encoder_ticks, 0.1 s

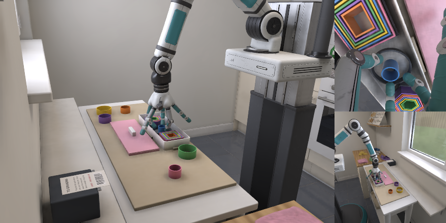R joints 6 45 117 1 21 75, 492 -41 45, -4 1 -100, 15 -99 -2, 49, tips 0 -33 147, 111 -36 131, 19 27 147, -19 26 147, -110 -36 132. Torso joints 776. Base. Camera 931 947 496, -40 -85 -34, -91 41 2
2113,2556,3376,2060,2284,2896,49,0,-33,147,111,-36,131,19,27,147,-19,26,147,-110,-36,132,776,0,0,2048

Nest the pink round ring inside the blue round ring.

2113,2550,3378,2060,2288,2897,50,0,-33,147,112,-37,130,19,27,147,-19,26,147,-113,-37,129,776,0,0,2048
